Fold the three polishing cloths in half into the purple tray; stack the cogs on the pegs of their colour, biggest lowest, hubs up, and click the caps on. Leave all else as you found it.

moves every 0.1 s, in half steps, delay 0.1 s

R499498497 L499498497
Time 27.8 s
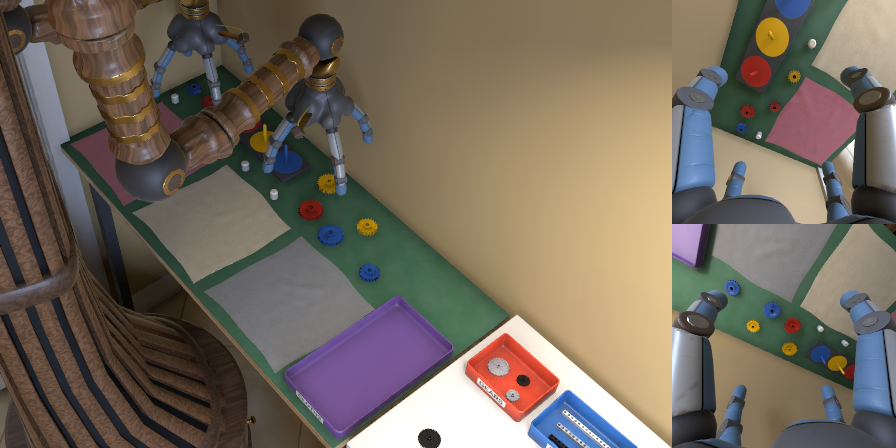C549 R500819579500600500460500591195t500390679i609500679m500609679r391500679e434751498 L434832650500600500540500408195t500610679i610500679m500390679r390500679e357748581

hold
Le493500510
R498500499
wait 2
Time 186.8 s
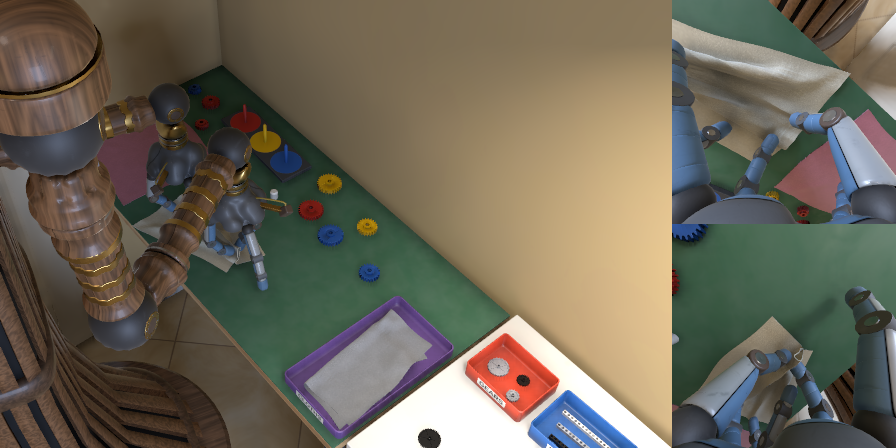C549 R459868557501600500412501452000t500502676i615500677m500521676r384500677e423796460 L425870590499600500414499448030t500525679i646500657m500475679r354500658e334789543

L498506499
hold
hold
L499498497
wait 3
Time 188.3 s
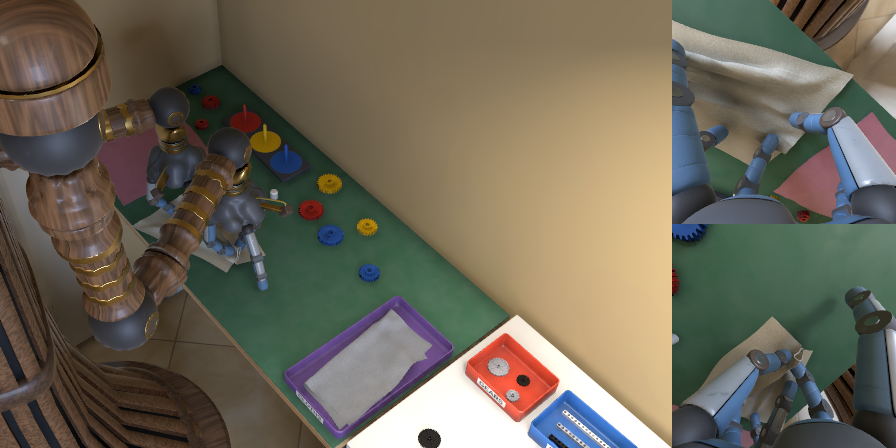C549 R459868557501600500412501452000t500502676i615500677m500521676r384500677e423796460 L425872590499600500414499448030t500525679i646500657m500475679r354500658e334789543

L499502497
hold
L499502497
L499504497
hold
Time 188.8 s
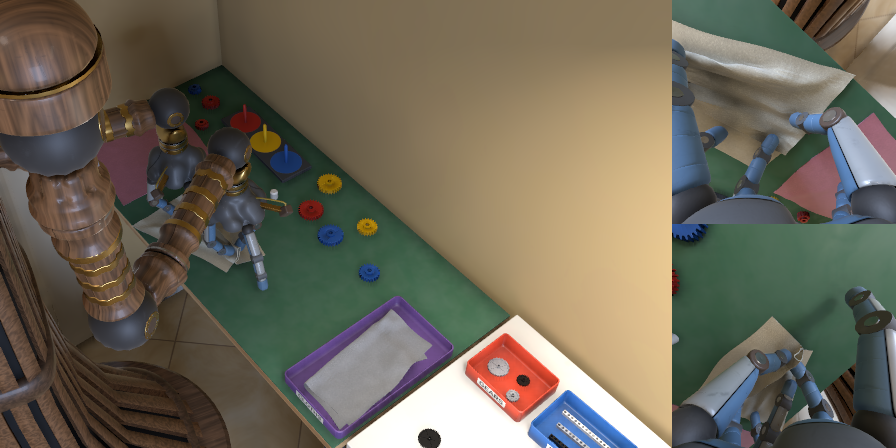C549 R459868557501600500412501452000t500502676i615500677m500521676r384500677e423796460 L425873590500600500414500448029t500525679i646500657m500476678r354500658e334789543

hold
hold
hold
L499504497
Lm500499501
hold
hold
hold
hold
hold
hold
hold
Lm501498502
hold
hold
hold
hold
hold
Lm501497502
Lm501496502
hold
hold
hold
hold
Lm501495502
hold
hold
hold
hold
Lm501495502
hold
hold
Lt500501500
Lm502495502
hold
hold
hold
Lm502494503
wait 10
Lt500500501m502494504
hold
hold
hold
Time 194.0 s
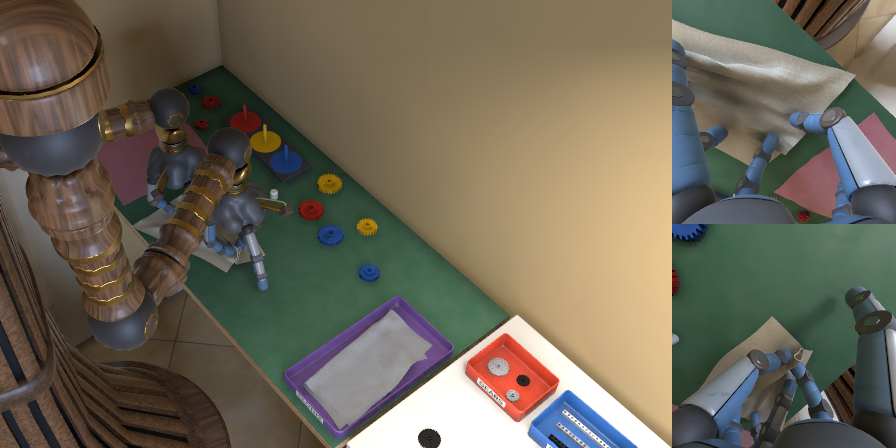C549 R459868557501600500412501452000t500502676i615500677m500521676r384500677e423796460 L425873590500600500414500448029t500525679i646500657m500476679r354500658e334789543

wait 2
Lm502493503
hold
Lt500498499m501497502
Lt500494499m500504500
L499508497m500505500
L497510496t500495500m500505500
Lt500496500m500499500
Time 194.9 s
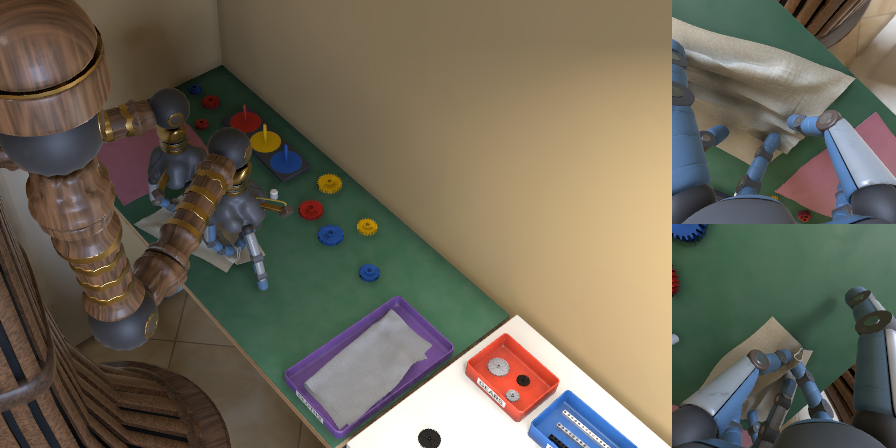C549 R459868557501600500412501452000t500502676i615500677m500521676r384500677e423796460 L426873591500600501414501448020t500519679i646500657m499479679r354500658e334789543

Lt500496500
L493510497t500495500
Lt500495500
Lt500495500
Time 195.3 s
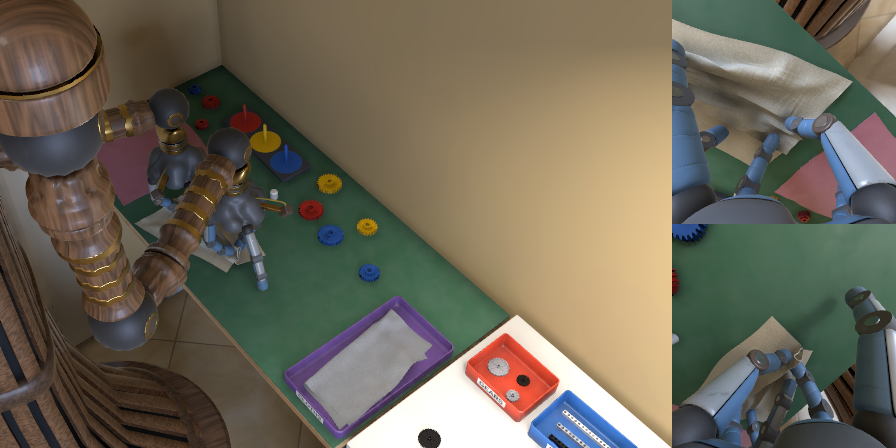C549 R459868557501600500412501452000t500502676i615500677m500521676r384500677e423796460 L425873590500600500414500448019t500515679i646500657m499477679r354500658e334789543

Lt500494500m501500500
L498512499t500493499
Lt500493499
Lt500492499
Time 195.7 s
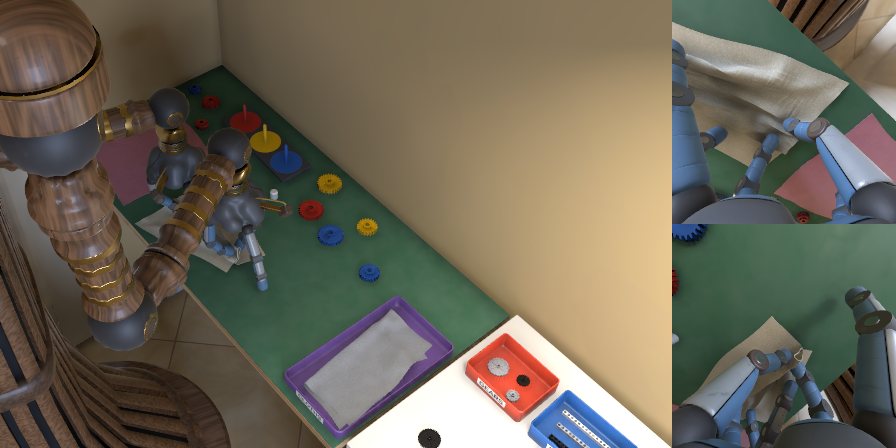C549 R459868557501600500412501452000t500502676i615500677m500521676r384500677e423796460 L425872590499600500414499448017t500512680i646500657m500475679r354500658e334789543

Lt500491499
Lt500491499m500503499
Lt500491494i497500503m500511496r503500503
Lt500486490i493500506m500517492r508500506
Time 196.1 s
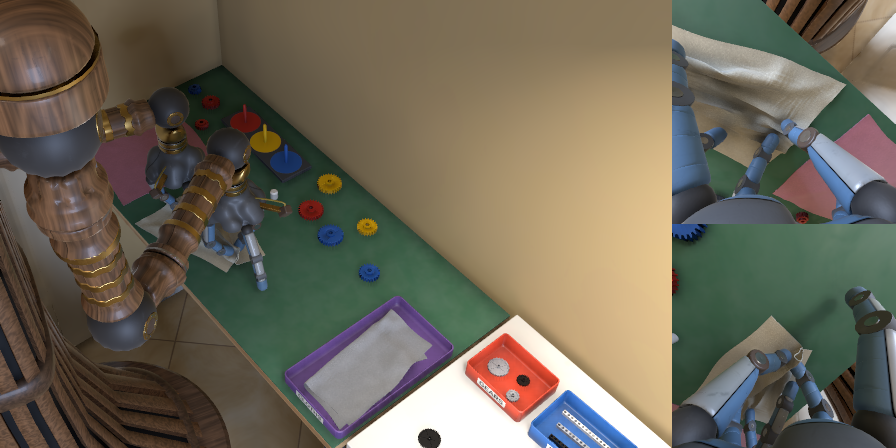C549 R459868557501600500412501452000t500502676i615500677m500521676r384500677e423796460 L424872590498600499414498448010t500507682i646500657m500477679r354500658e334789543

Lt500484488i492500506m500518491
Lt500489493i492500506r508500506
Li492500506r508500506
Li492500505r508500505
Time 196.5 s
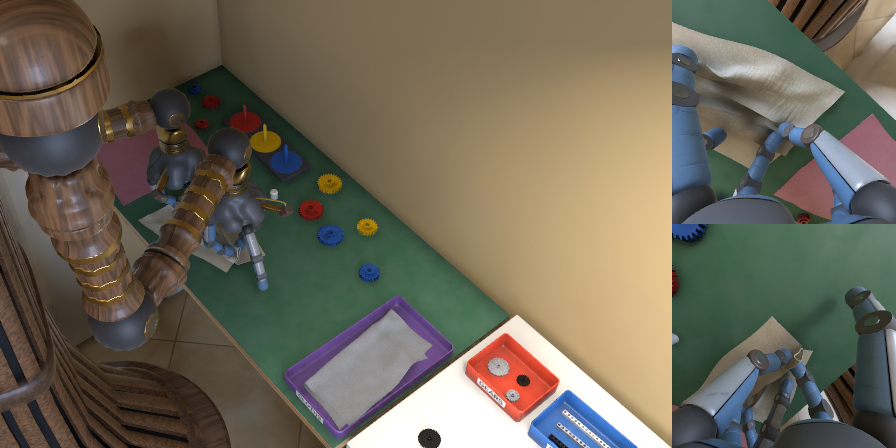C549 R459868557501600500412501452000t500502676i615500677m500521676r384500677e423796460 L425873590499600499414499448000t500502678i637500665m500485676r363500665e334789543

Li492500505r508500505
Li492500505r508500505
L502508501i492500505r508500505
Li492500505r509500505
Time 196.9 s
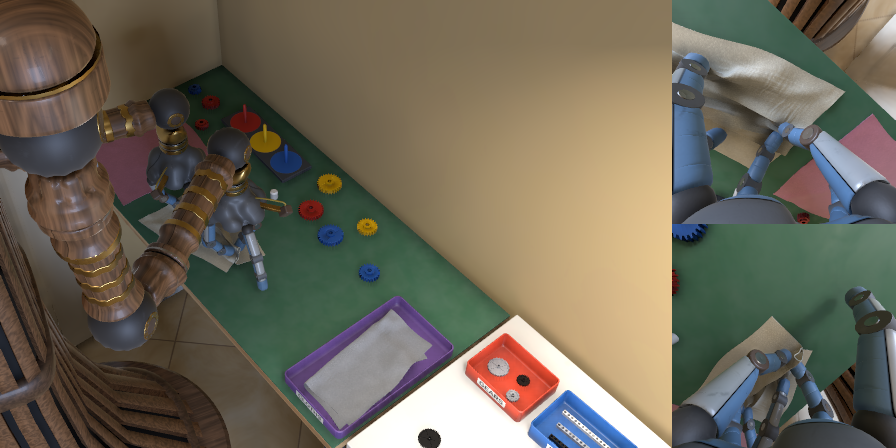C549 R459868557501600500412501452000t500502676i615500677m500521676r384500677e423796460 L425873590499600500414499448000t500502678i627500671m500484676r374500671e334789543

Li491500504r509500504
Li492500504r507500503
Li493500503
hold
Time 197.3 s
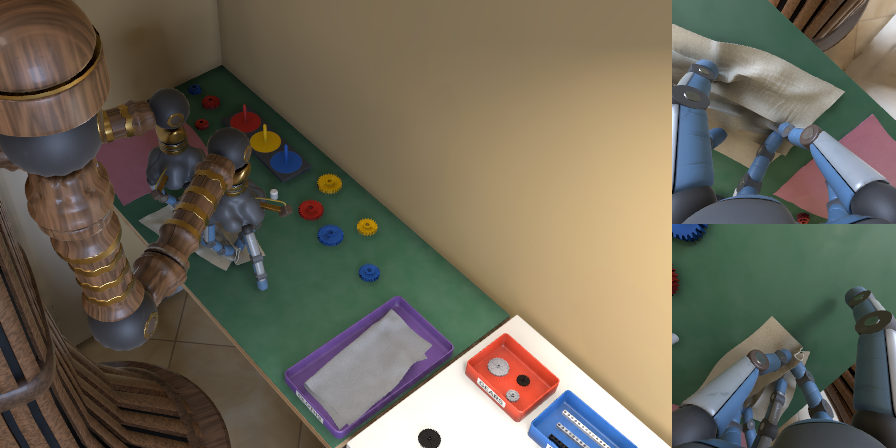C549 R459868557501600500412501452000t500502676i615500677m500521676r384500677e423796460 L425873590499600499414499448000t500502678i619500675m500484676r383500676e334789543

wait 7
L502506501
L502502501
L502498501
L500494500
L498492499
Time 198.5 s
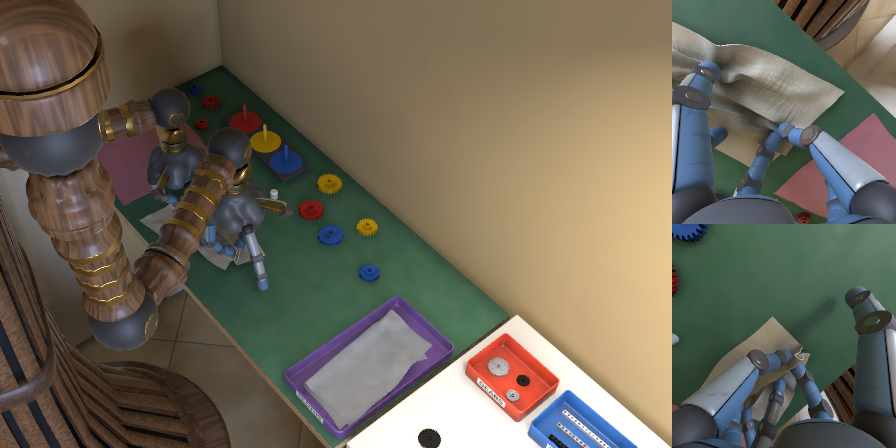C549 R459868557501600500412501452000t500502676i615500677m500521676r384500677e423796460 L425873590499600500414499448000t500502678i617500676m500484676r384500677e334789543

L497490496
L497488496
L499488497
L501488498
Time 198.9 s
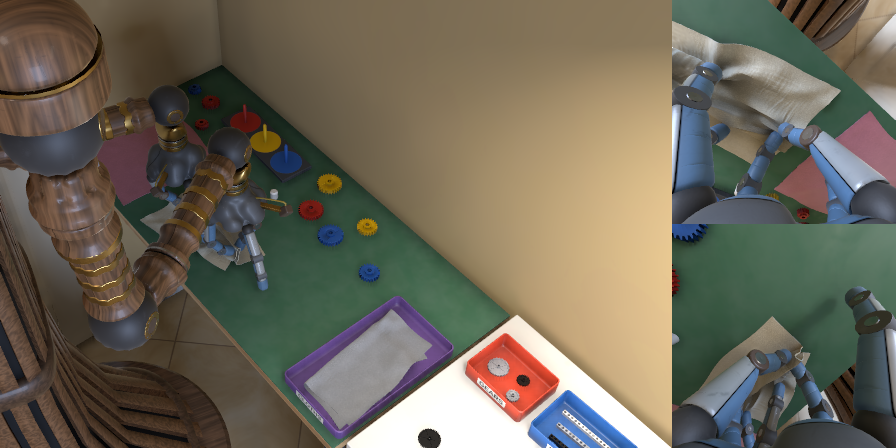C549 R459868557501600500412501452000t500502676i615500677m500521676r384500677e423796460 L425871590500600500414500448000t500502678i616500677m500484676r384500677e333789543

L501486498
R499492497 L498484499
R499486497 L498484499
R498482499 L499484497
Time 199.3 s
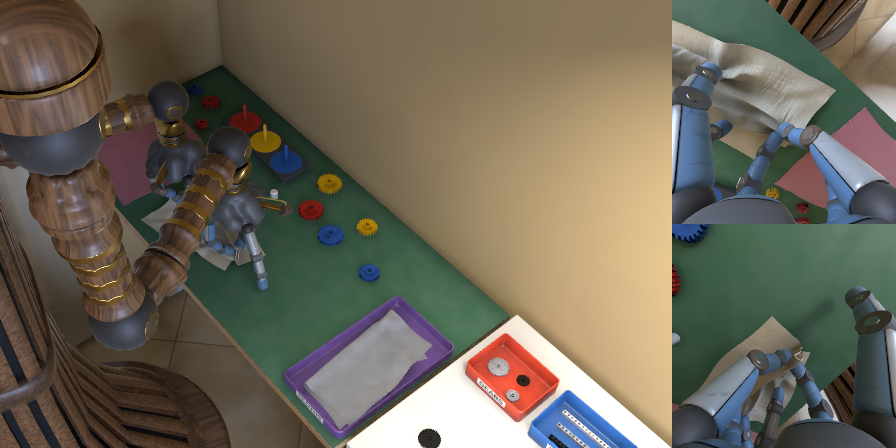C549 R459867557501600500412501452000t500502676i615500677m500521676r384500677e423796459 L425868590500600500414500448000t500502678i616500677m500484676r384500677e333789543

R498482499 L499482497
R499480497 L498480499
R501480498 L498480499
R501480498 L499480497
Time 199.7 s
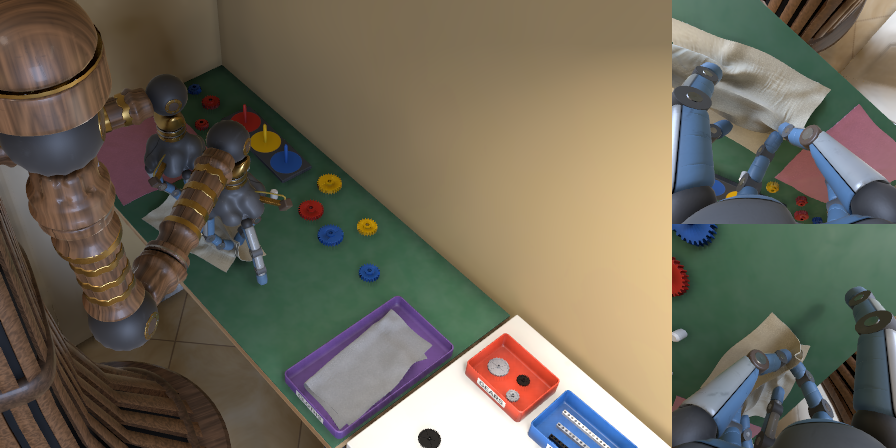C549 R459863557501600500412501452000t500502676i615500677m500521676r384500677e423796459 L425864590500600500414500448000t500502678i616500677m500484676r384500677e333789543

R499482497 L501482498
L499490497
L499496497
hold
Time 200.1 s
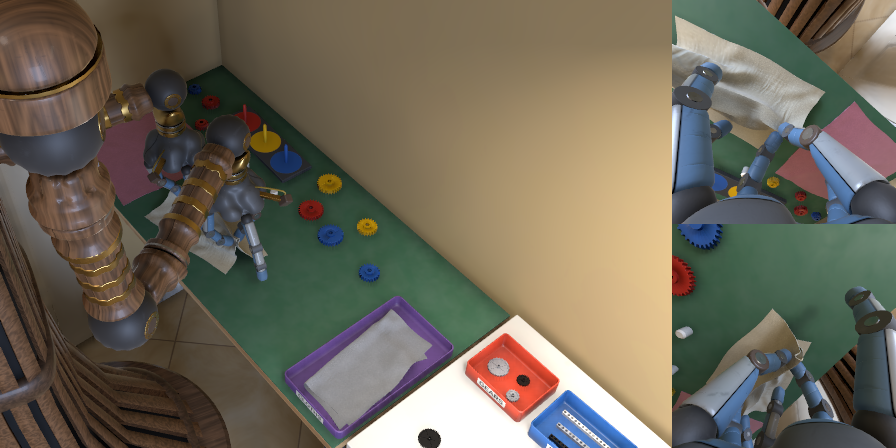C549 R459860557501600500412501452000t500502676i615500677m500521676r384500677e423796460 L425861590500600500414500448000t500502678i616500677m500484676r384500677e333788543

hold
hold
hold
R498498499
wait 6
R504486497 L501486498
R507470499 L505470498
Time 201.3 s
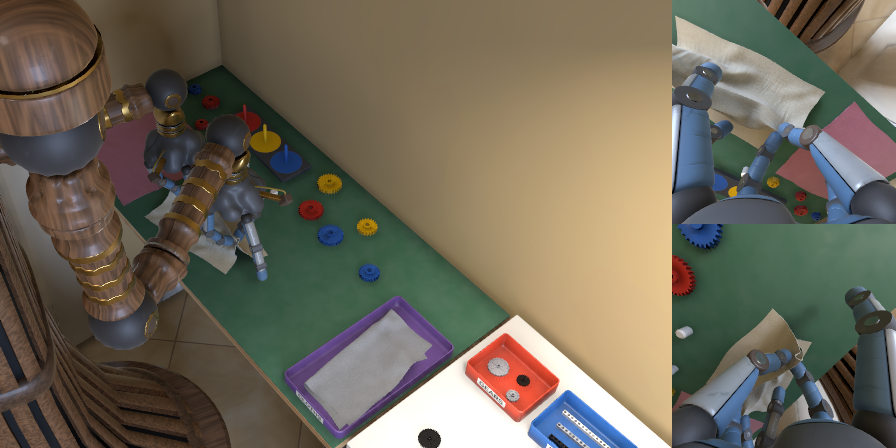C549 R459860557501600500412501452000t500502676i615500677m500521676r384500677e423796460 L425861590500600500414500448000t500502678i616500677m500484676r384500677e333789543

R510458498 L512456499
R512450497 L514448498
R515450492 L520448496
R519454489500502500500 L527454495499502502500
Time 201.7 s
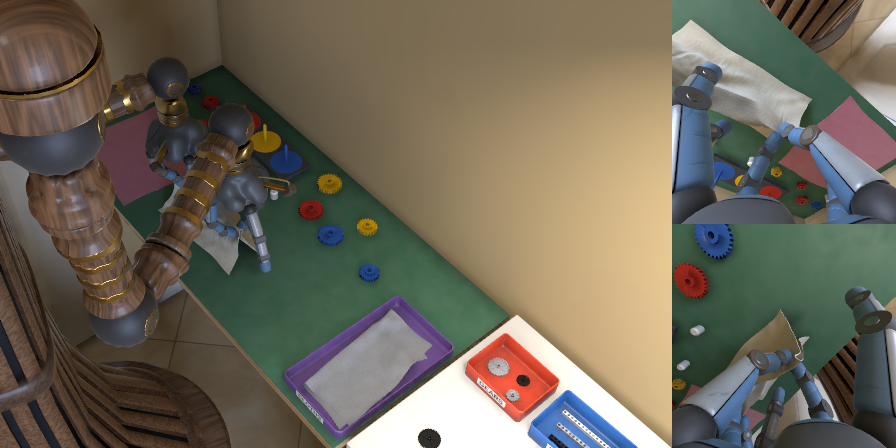C549 R461852557501600500412501452000t500502676i615500677m500521676r384500677e423796461 L427852590500600500414500448000t500502678i616500677m500484676r384500677e335789544

R523462484500508500500 L534462494499508502500
R526470479500516500500 L542470491500514500500
R528476474498518499500 L547474489500518500500
R530478470498518499500 L553478487500518500500
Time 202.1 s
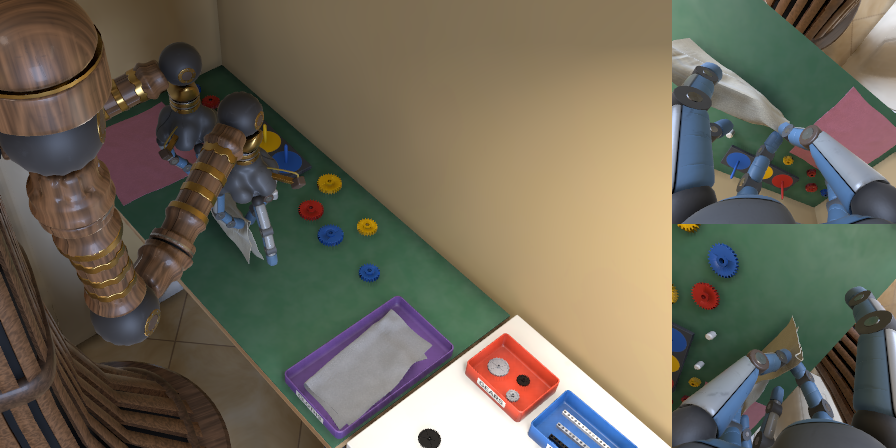C549 R466843554501600500409501458000t500502676i615500677m500521676r384500677e424796462 L435843589500600500411500454000t500502678i616500677m500484676r384500677e342792548

R529480467499518502500 L555480487500518500500
R529482467500518500500 L553482486500518500500
R525484466500520500500 L553484481498520499500
R520486463500522500500 L552484479498522499500
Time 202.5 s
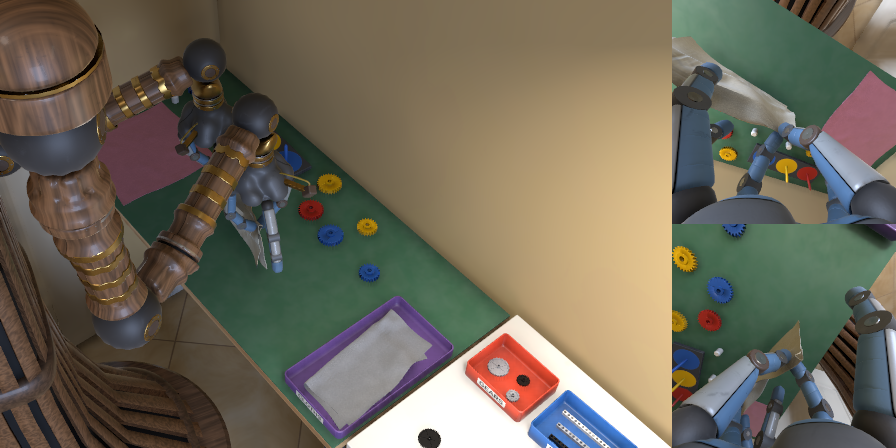C549 R473839548501600500404501471000t500502676i615500677m500521676r384500677e424796460 L447839587499600500406500467000t500502678i616500677m500484676r384500677e353795553

R517488459498524499500 L551486476500524500500
R515488459498524499500 L551486473500524500500
R514488458500524500500 L551488473500524500500
R514490458500524500500 L551488473501524498500
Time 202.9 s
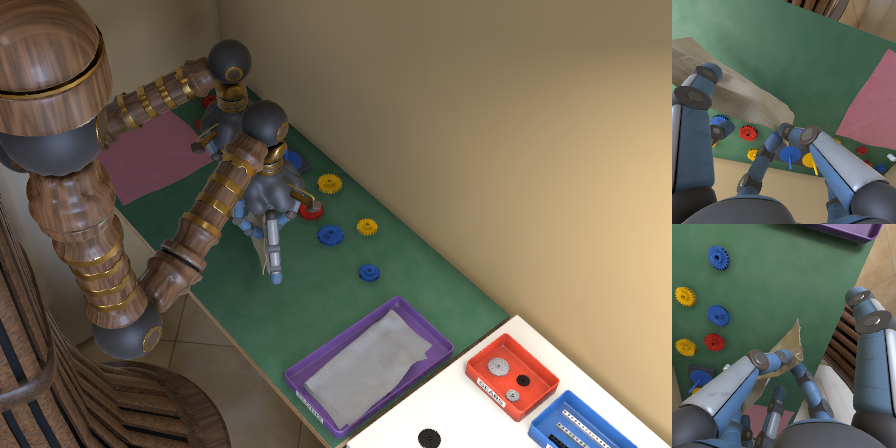C549 R478836539501600499401501489000t500502676i615500677m500521676r384500677e425796455 L459836582499600500401499484000t500502678i616500677m500484676r384500677e363796557

R513490460500526500500 L550490471498526499500
R511490459499526502500 L550488471498526499500
R509490462499522502500 L547490471501522498500
R508492464500520500500e512498470 L542492472501520498500
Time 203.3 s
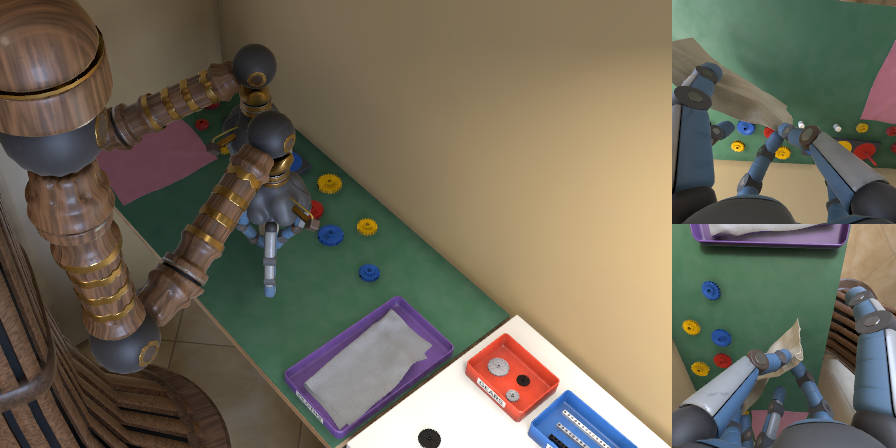C549 R481834530501600500400501509000t500502676i615500677m501521676r384500677e425797449 L471834576499600500400499504000t500502678i616500677m500485676r384500677e374797560

R504494469500518500500e524496465 L534492474499518497500
R502494477500514500500e532496466 L526494479498514499500
R504494482500510500500e528496474 L519496483500510500500
R506496483500510500500e518496480 L519496483501510498500
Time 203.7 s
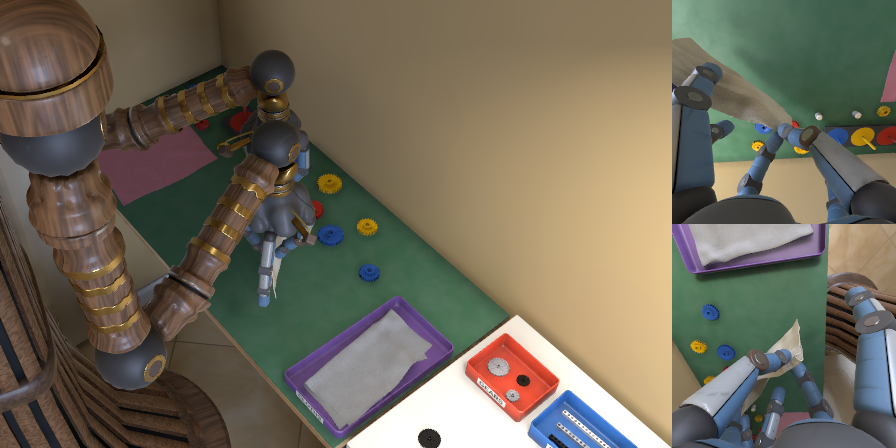C549 R482832524501600499403501522000t500502676i615500677m501521676r384500677e429796441 L479832570499600500402500518000t500501678i616500677m499484676r384500677e381796562

R503496484500510500500e511496485 L516496485499508497500
Re506498492 L509496491498504499500
R498498495500502500500 L505498494500504500500
R498498495 L503500495
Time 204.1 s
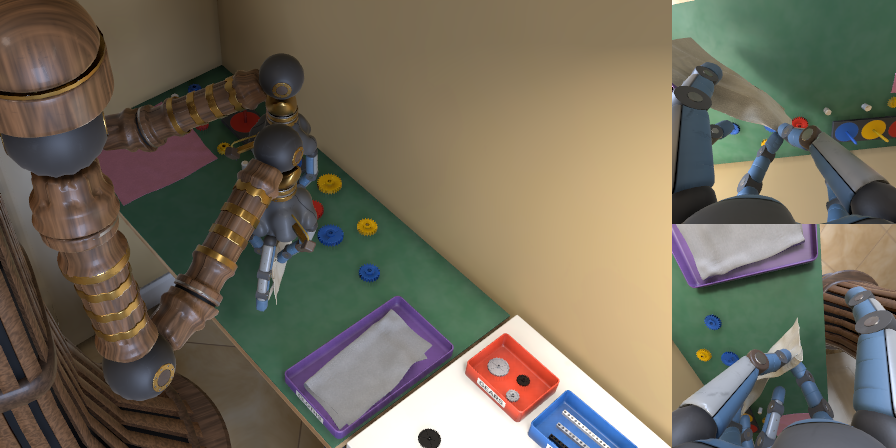C549 R483832521500600499404501528000t500502676i615500677m501521676r384500677e432795437 L483832567500600500403500523000t500501678i616500677m499484676r384500677e385796562

R498498495500502500500 L502498496500502500500
R500498496500504500500 L502498496
R500498496 L505498494498502499500e508498511
R497498496500502500500 L508494493499504497500e510498516
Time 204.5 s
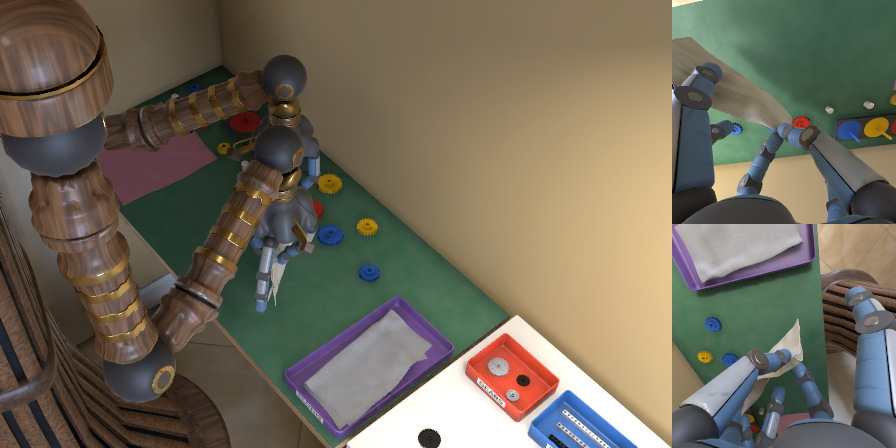C549 R484831520500600499405501530000t500502676i615500677m501521676r384500677e432795436 L484832566500600500403500525000t500501678i616500677m499484676r384500677e386796562

R497500496 L510494494e512498521
R498500495498502499500 L508494493500504500500e513498524
R498498495498504499500 L504496495500504500500e510498525
R500498496 L498500499e506498525
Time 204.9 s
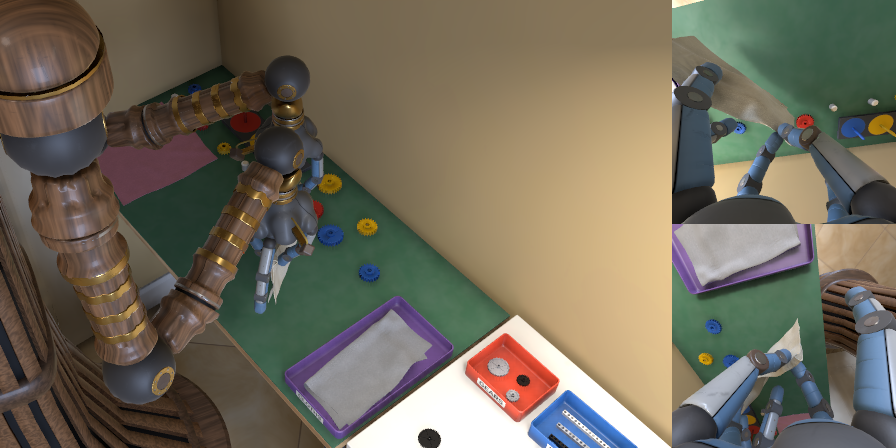C549 R484831519500600499405501532000t500502676i615500677m501521676r384500677e432795435 L486831565500600500404500527000t500501678i616500677m499484676r384500677e388795565

R500498496500502500500e507498495 L496502498500502500500e505498522
R498498495e507498495 L499500497500504500500
R498498495500502500500 L503498495
R500498496502504501500 L503498493499502502500
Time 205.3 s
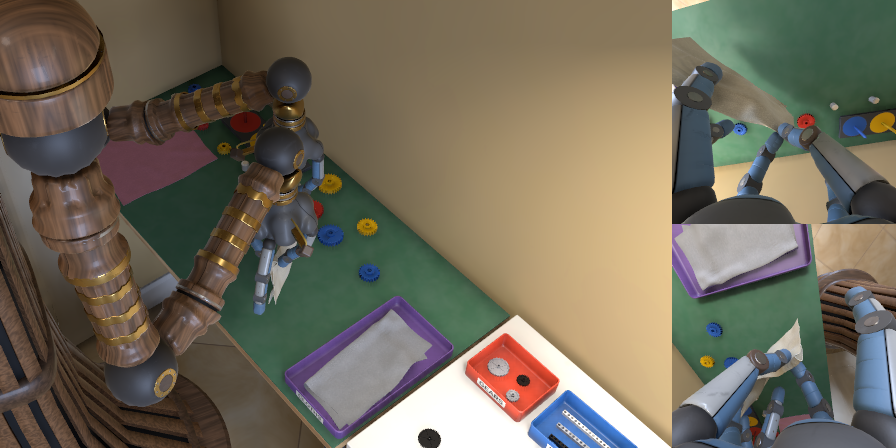C549 R484831518501600499406501533000t500502676i615500677m501521676r384500677e433795434 L486831565500600500404500529000t500501678i616500677m499485676r384500677e388795569

R499498497 L503498495500502500500
R499498497500502500500 L504498497498502499500
R500496487498508499500 L512498488498508499500
R503494475500516500500 L528494474500516500500
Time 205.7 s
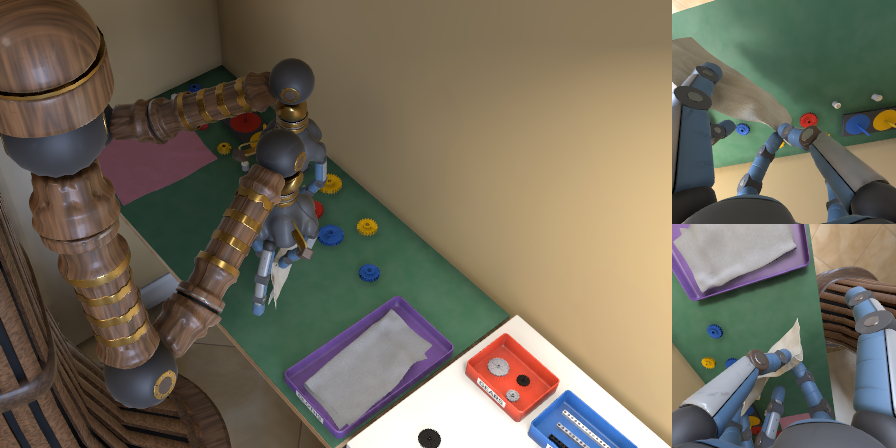C549 R484831517500600499406500535000t500502676i615500677m501521676r384500677e433795433 L487831563500600500405500531000t500501678i616500677m499484676r384500677e389795570

R507494466500520500500 L540492464500522500500e552482545
R509496462500522500500 L543494461500522500500
R508496464500522500500e501494474 L543494461500522500500
R509496467500520500500 L540494457498520499500
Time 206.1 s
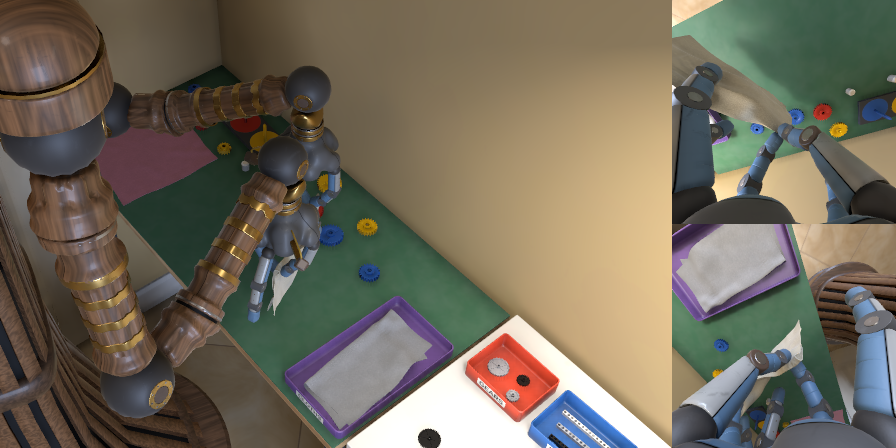C549 R486830510500600499413501549000t500502676i615500677m501521676r384500677e433793428 L496830556499600501410499544000t500501678i616500677m499484676r384500677e399791578

R508496469500518500500 L540494457498518499500
R509496467500518500500 L540496457499518497500
R511496468500518500500 L540496459497520496500
R512498470500518500500 L539496456496520498500
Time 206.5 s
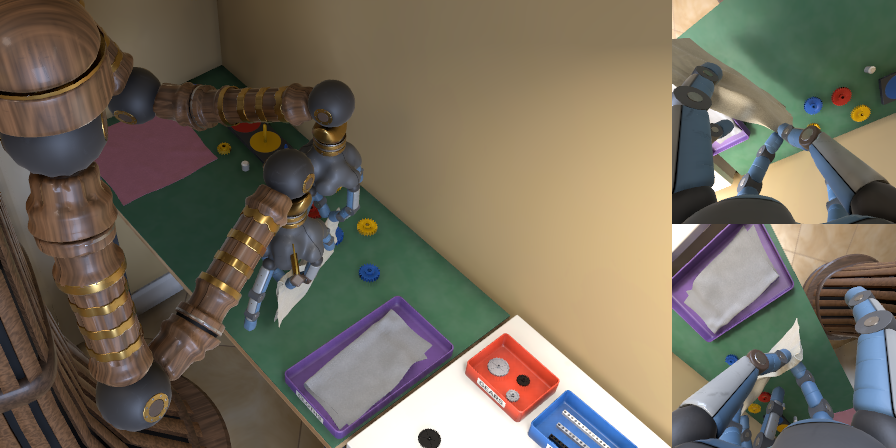C549 R489829503500600499421501561000t500502676i615500677m501521676r384500677e432792422 L505830547499600501418498557000t500501678i616500677m499484676r384500677e412786582

R512498470498518499500 L539496456498518499500
R512498470498518499500 L540498457499518497500
R513496468500518500500 L540498459498518499500
R513496468500518500500 L538496458498518499500
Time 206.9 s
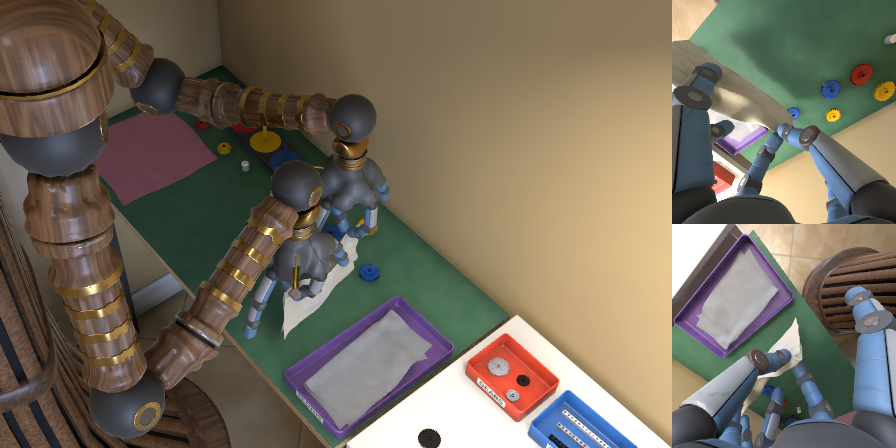C549 R492829496500600499431501572000t500502676i615500677m501521676r384500677e430792419 L515829537499600501427499569000t500501678i616500677m499484676r384500677e424781582

R515498469500516500500 L538496458499516497500
R519498469500514500500 L537496456499514497500
R522498468500512500500 L536496457498512499500
R522500468498510499500e503500499 L538498458498510499500
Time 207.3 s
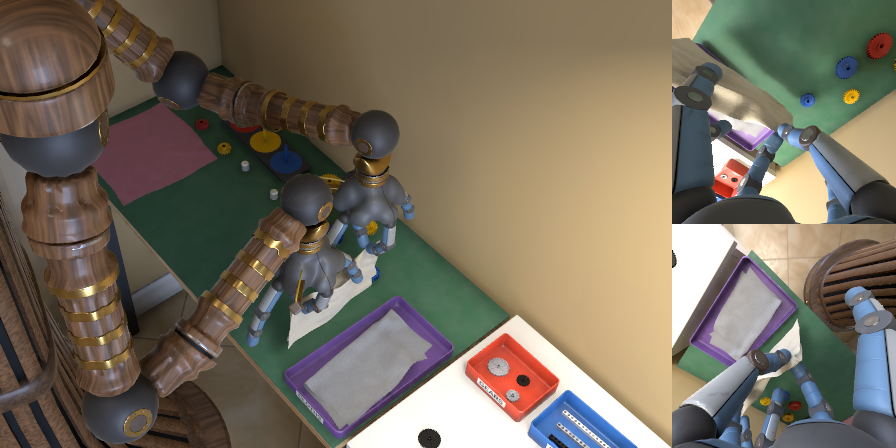C549 R495829489500600499439500579000t500502676i615500677m501521676r384500677e428791417 L523829528499600501436499576000t500501678i616500677m499484676r384500677e436774579

R522500468498510499500e504500497 L538498458499510497500
R522498468500512500500e499500502 L537498456497512496500
R523498467500512500500e498500504 L536498457499512497500
R525500466500510500500 L536498457499510497500
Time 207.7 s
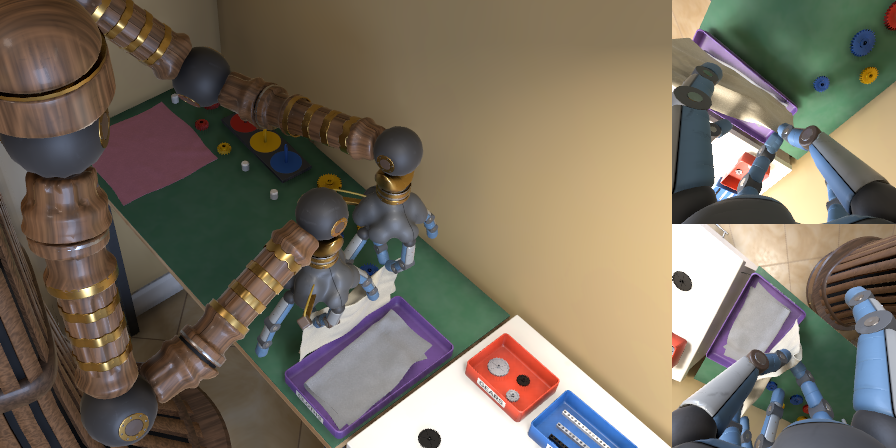C549 R502829481499600499447500585000t500502676i615500677m501521676r384500677e428791416 L533829517499600500443499582000t500501678i616500677m499484676r384500677e446767573

R529502463498506499500 L536500457498506499500
R531502459 L534502456
R533504458 L537502456499500497500
R534504456 L537502456
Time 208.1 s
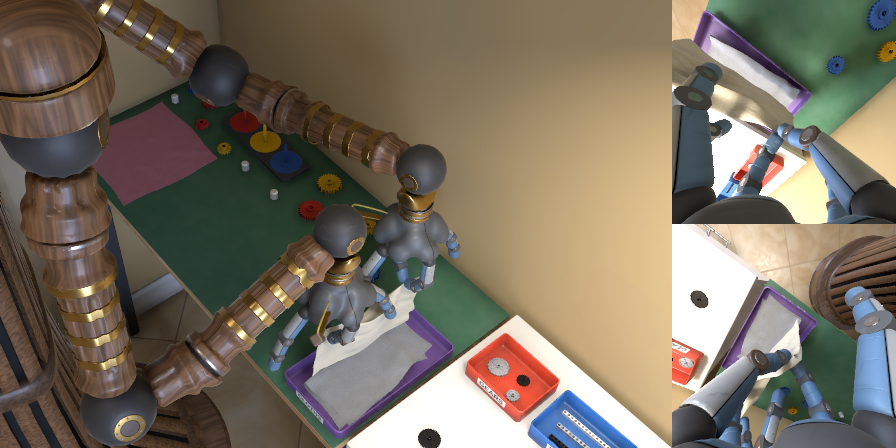C549 R509830473499600499451500587000t500502676i615500677m501521676r384500677e428791416 L542830507498600500448499585000t500501678i616500677m499484676r384500677e455758564

R531504457 L533502458
R529504463 L529502463
R523502471 L523502471
R515502478 L515500478
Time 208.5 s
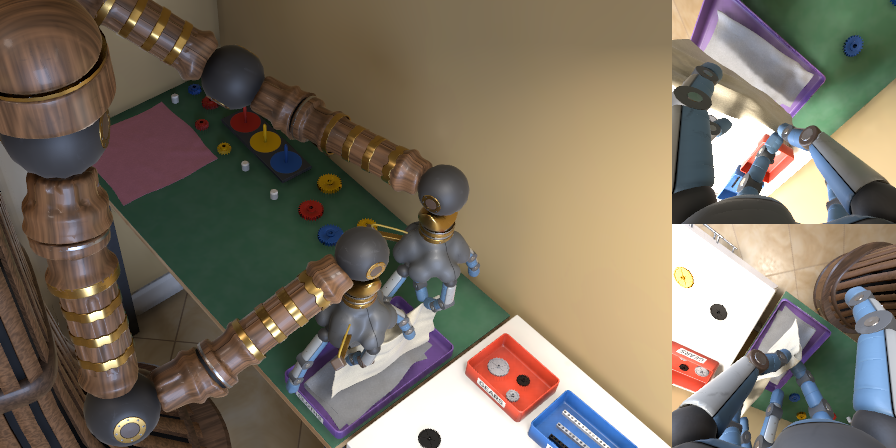C549 R517831463499600499452500587000t500502676i615500677m501521676r384500677e429791416 L550831497499600500447499585000t500501678i616500677m499484676r384500677e462749552

R508500488 L508498488
R502498496
hold
hold
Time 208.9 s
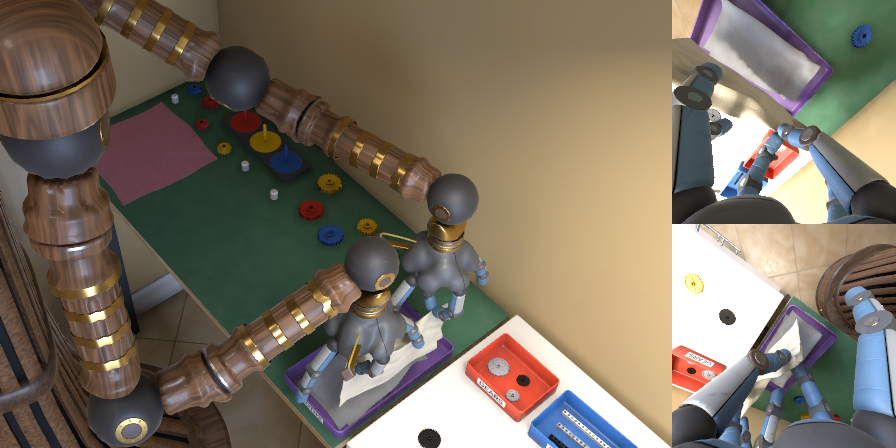C549 R520832460499600499451501587000t500502676i615500677m501521676r384500677e430791416 L553832494499600500448499585000t500501678i616500677m499484676r384500677e464746547

hold
hold
hold
R495498502 L495498502
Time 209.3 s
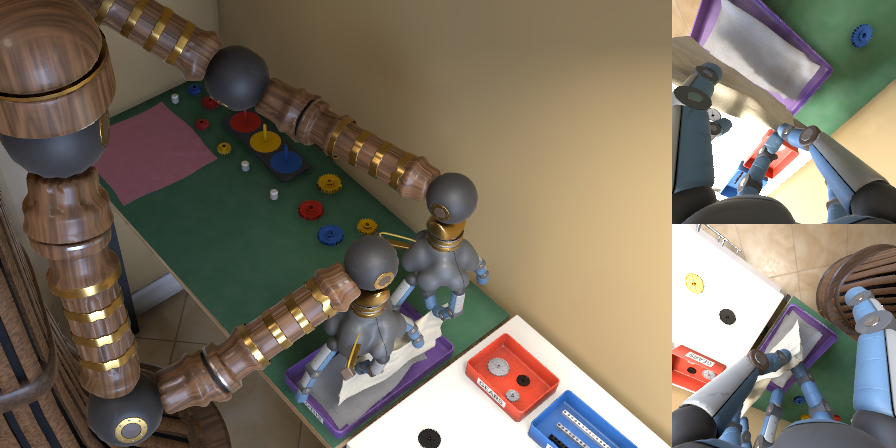C549 R520832460499600499451501587000t500502676i615500677m501521676r384500677e430791416 L553832494500600500448500585000t500501678i616500677m499484676r384500677e464746547

hold
R495498502 L496496505
hold
hold
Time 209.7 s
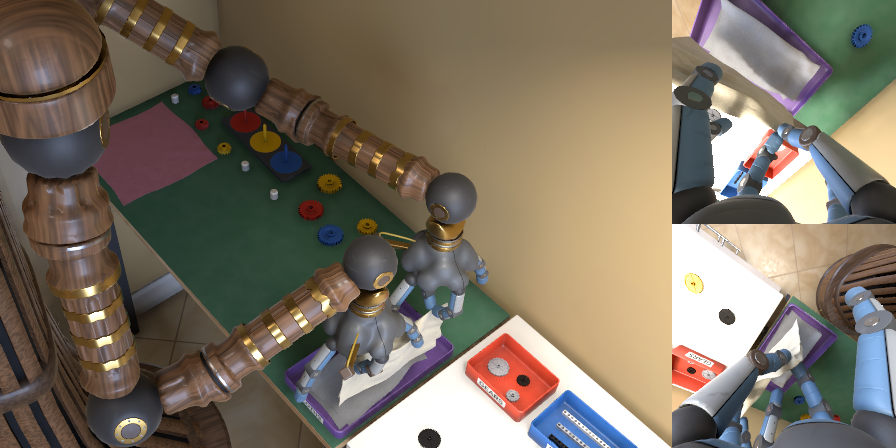C549 R519832460499600499451501587000t500502676i615500677m501521676r384500677e430791416 L553831494500600500448500585000t500501678i616500677m499484676r384500677e464746548

hold
hold
hold
hold
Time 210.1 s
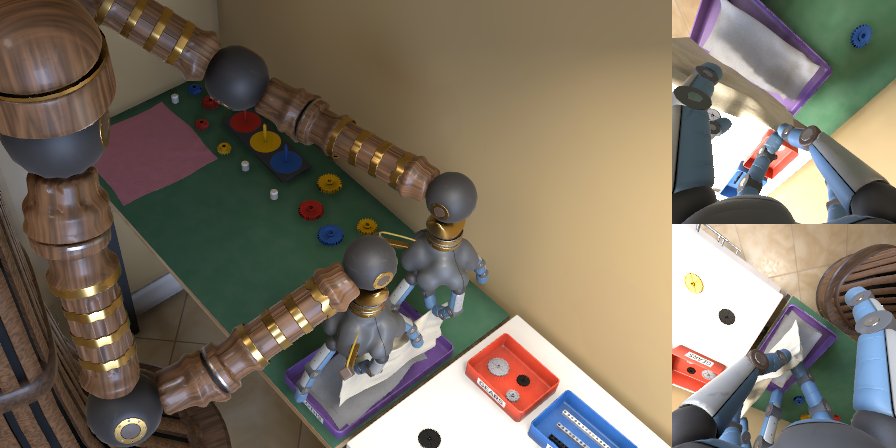C549 R519832460499600499451501587000t500502676i615500677m501521676r384500677e430791416 L553831494500600500448500585000t500501678i616500677m499484676r384500677e464746548

hold
hold
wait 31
R500504500 L498502499
R501510498 L501506498
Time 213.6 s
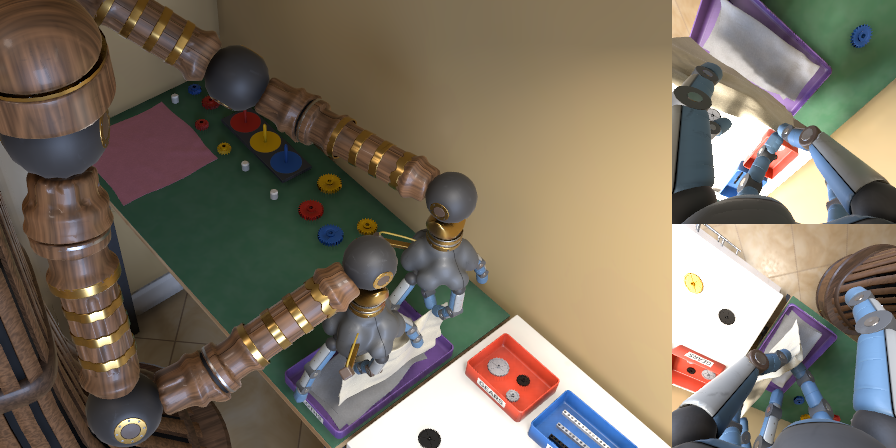C549 R519832460499600499451501587000t500502676i615500677m501521676r384500677e430791416 L553831495500600500448500585000t500501678i616500677m499484676r384500677e464746548

R503516499 L502508496
R505518498 L504510497
R506520496 L504512497501502498500
R504520495501502498500 L502512496
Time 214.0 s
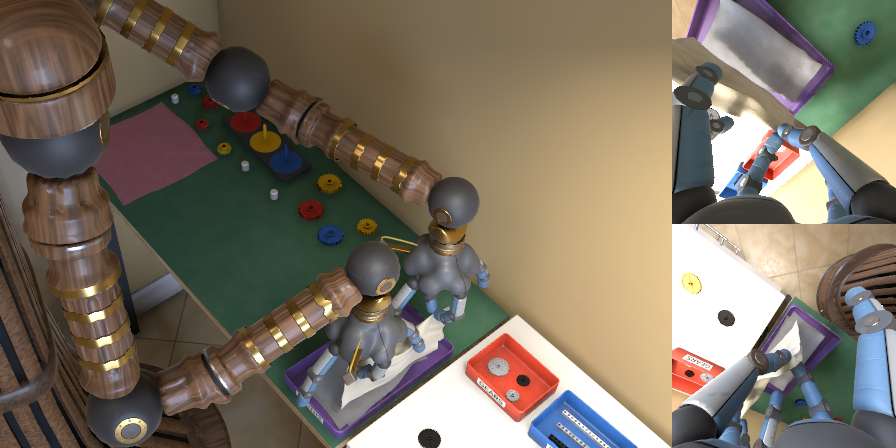C549 R521835459499600499451501587000t500502676i615500677m501521676r384500677e430791416 L554834494499600500447500585000t500501678i616500677m499484676r384500677e465744545

R504520497 L501512498
R504520497 L502512496
R503520499498500499500 L501514498
R502520501 L500516500498500499500
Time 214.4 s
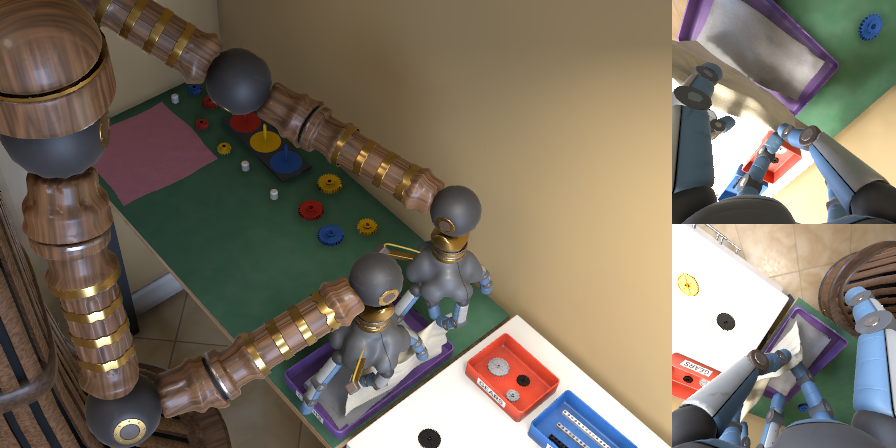C549 R522840459500600499452501588000t500502676i615500677m501521676r384500677e430791416 L555837493500600501448500586000t500501678i616500677m499484676r384500677e465741540

R499522502496500498500 L496518500496500498500
R496520503495500496500 L494520504495500496500
R492516507495500496500 L491518509495500496500
R489514510495500497500 L488516512495500496500
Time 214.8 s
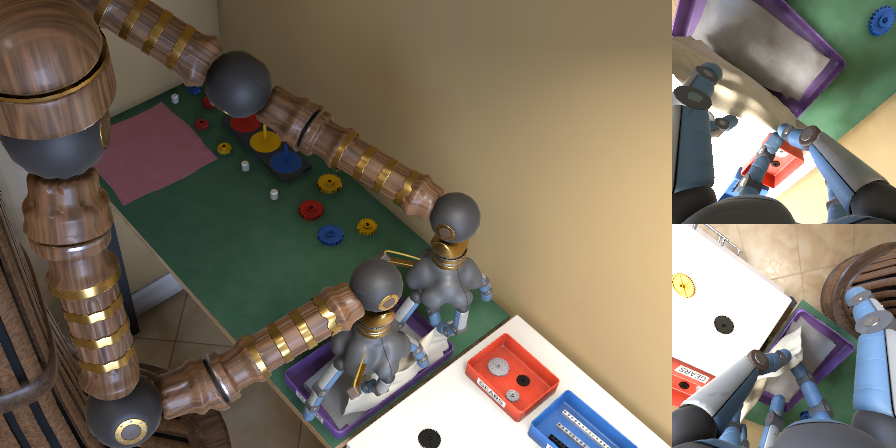C549 R523845459501600497452503588000t500502676i615500677m501521676r384500677e430790415 L556842492501600498448502586000t500501678i616500677m499484676r384500677e465742538

R487514514495500497500 L487514514494500495500
R486512515495500496500 L483514516493500497500
R484510515495500496500 L482512518495500497500
R484510515495500497500 L483512516495500497500
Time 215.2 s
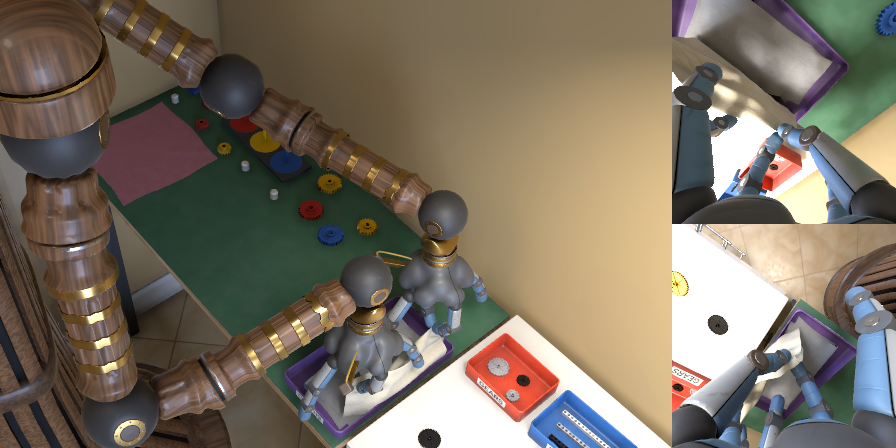C549 R521849461503600493452508588000t500502676i615500677m501521676r384500677e429790414 L554846495504600494448507585000t500501678i616500677m499484676r384500677e461750547

R484510515495498497500 L483512516495500497500
R486510515496498498500 L483512516495500497500
R486508515496500498500 L484510515
R487508514496500498500 L484510515497498496500
